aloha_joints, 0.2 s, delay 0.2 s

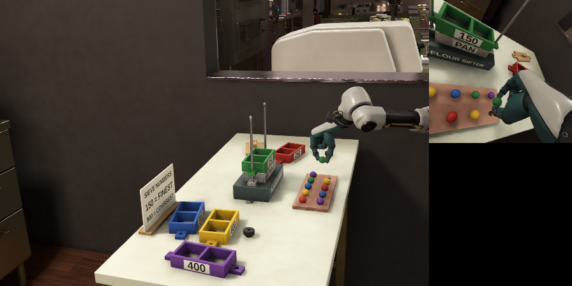R joints -9 25 111 -9 -83 64, 364 -424 848, -1 -2 -100, 56 -83 2, 9, tips 15 29 124, 16 61 125, 7 44 67, -10 40 59, -21 40 54. Torso joints 394. Base. Camera 880 961 1375, -12 -94 -31, -99 14 -5
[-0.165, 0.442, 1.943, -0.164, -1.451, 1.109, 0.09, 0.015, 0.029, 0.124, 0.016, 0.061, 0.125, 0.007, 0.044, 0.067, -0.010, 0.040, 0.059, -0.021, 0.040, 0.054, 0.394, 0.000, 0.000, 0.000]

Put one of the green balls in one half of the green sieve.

[-0.062, 0.466, 1.971, -0.039, -1.417, 0.794, 0.00, 0.016, 0.041, 0.121, 0.017, 0.051, 0.122, 0.007, 0.044, 0.064, -0.010, 0.041, 0.057, -0.021, 0.041, 0.051, 0.394, 0.000, 0.000, 0.000]
